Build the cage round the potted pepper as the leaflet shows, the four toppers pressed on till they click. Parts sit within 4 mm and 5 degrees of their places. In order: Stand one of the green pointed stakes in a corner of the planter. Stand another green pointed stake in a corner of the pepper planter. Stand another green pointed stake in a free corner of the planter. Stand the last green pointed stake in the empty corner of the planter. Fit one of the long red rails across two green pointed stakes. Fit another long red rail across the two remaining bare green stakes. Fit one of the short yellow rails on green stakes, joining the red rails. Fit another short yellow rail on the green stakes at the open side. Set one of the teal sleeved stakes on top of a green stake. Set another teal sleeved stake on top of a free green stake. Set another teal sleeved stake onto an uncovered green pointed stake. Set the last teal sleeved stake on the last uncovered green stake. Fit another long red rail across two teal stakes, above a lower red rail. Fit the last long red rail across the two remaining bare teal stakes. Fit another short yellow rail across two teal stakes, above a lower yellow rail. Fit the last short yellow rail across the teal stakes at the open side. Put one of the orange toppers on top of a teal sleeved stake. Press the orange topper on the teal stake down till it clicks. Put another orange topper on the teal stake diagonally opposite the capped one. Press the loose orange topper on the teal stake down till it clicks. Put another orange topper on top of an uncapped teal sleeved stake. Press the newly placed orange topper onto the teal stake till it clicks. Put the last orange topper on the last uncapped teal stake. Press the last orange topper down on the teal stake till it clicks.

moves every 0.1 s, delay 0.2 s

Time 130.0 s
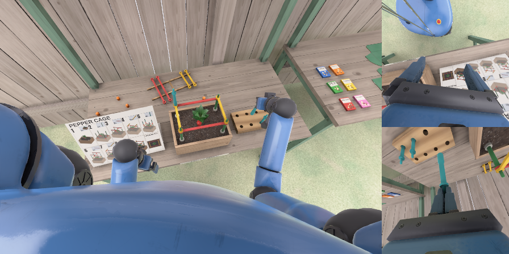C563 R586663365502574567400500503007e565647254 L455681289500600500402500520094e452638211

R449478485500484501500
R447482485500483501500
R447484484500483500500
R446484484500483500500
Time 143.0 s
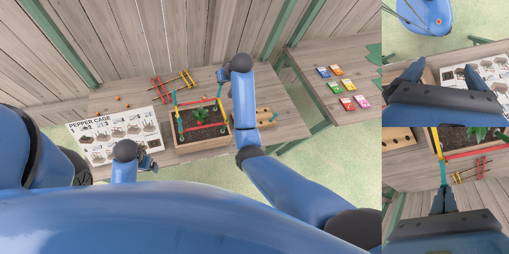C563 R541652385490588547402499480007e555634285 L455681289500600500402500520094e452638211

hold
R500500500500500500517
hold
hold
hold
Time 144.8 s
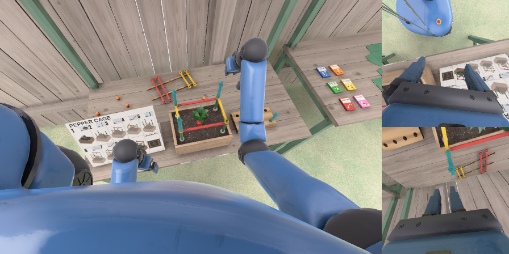C563 R551638384493586550401500487024e557631289 L455681289500600500402500520094e453638211

R546527496504511500500
R547528496504512500500
R546527496503512500500
R546527496503512499500
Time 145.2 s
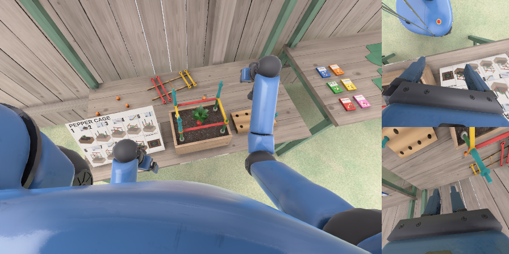C563 R571649382502584555400500505027e563637281 L455681289500600500402500520094e452638211

R547527496504512499500
R547527496504511499500
R547527495503511499503
R547527495503512499500
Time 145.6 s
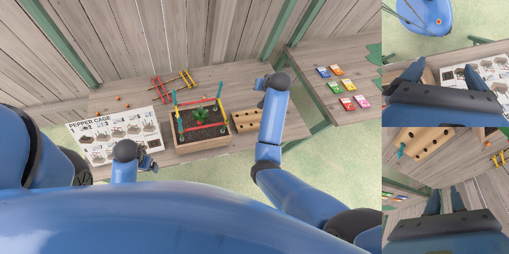C563 R592661380513581557403499523027e568640274 L455681289500600500402500520094e453638211

R546527496503512498500
R546527496503511498500
R546528495503511498500
R543531495503511498500
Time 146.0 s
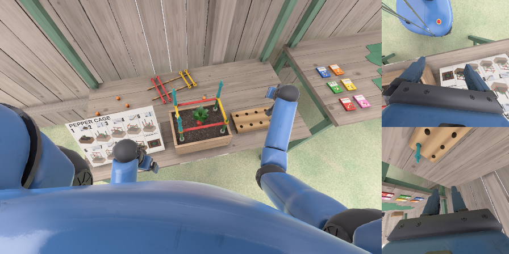C563 R612674378524578558408500539030e572641270 L455681289500600500402500520094e452638211

R537535496503510498500
R527539497502507499500
R517541498501504499500
R508533500
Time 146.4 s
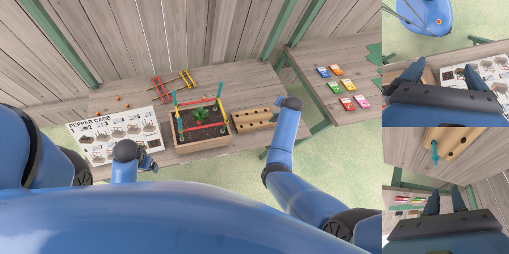C563 R630689376535575556415500553030e576640271 L455681289500600500402500520094e452638211

R501523500
R499511500
R499503500
hold
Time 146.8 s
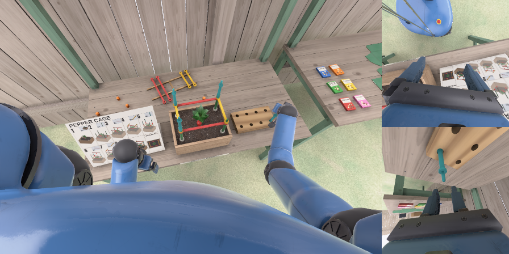C563 R633702376537574556416500555030e578639273 L455681289500600500402500520094e452638211

hold
R499510500500501500500
R499520500500501500470
R500522500
R500518500
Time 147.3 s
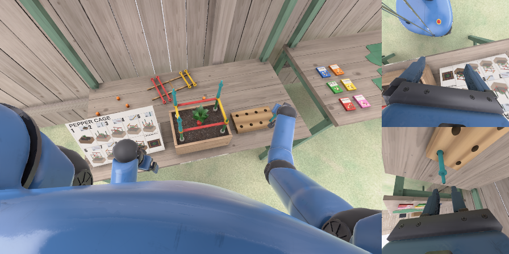C563 R633704376537574556417500555030e579638274 L455681289500600500402500520094e453638211

R500509500
hold
hold
hold
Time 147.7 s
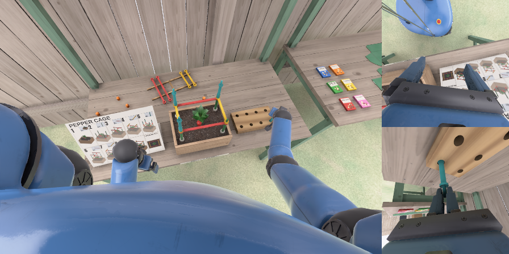C563 R633712376537574556417500555008e580636277 L455681289500600500402500520094e452638211

hold
hold
R500488500
R500473500
R498460499
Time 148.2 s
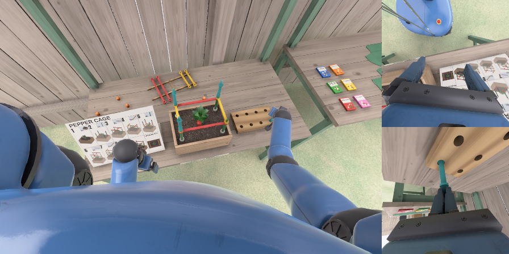C563 R633711376537574556417500555007e580636277 L455681289500600500402500520094e452638211

R495452498500499500500
R486451496500496500500
R477454493500494500500
R468460490500491500500
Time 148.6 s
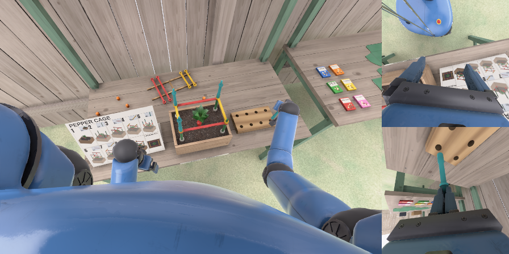C563 R631693375536574556416500554007e577640271 L455681289500600500402500520094e452638211

R461465488500489500500
R458469486500489500500
R456470486500488500500
R456470486500488500500
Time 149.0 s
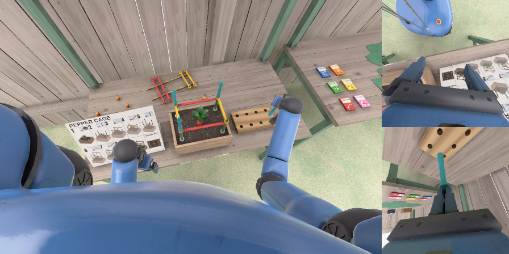C563 R617675370528574561409500542007e571644263 L455681289500600500402500520094e452638211

R456470486500488501500
R456470487500488501500
R456471487500488500500
R456471486500488500500
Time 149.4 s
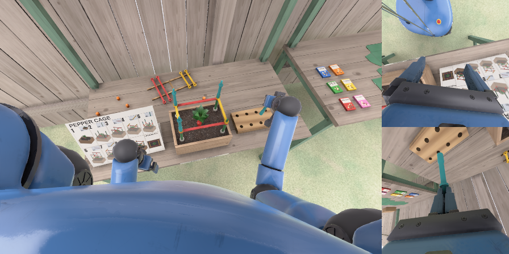C563 R597662364517574565403500525007e566647255 L455681289500600500402500520094e452638211

R456470485500487500500
R456470486500487500500
R456470486500488501500
R456470486500488501500
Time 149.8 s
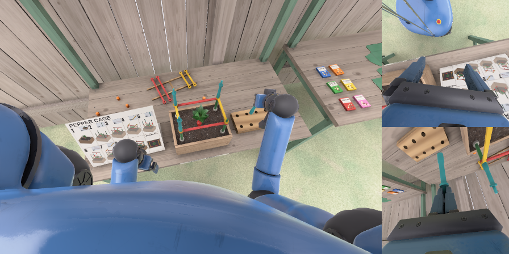C563 R578649358505574567400500507007e563648252 L455681289500600500402500520094e453638211

R456472486500488500500
R460480488500489500500
R466490490499491501500
R475507492499493501500
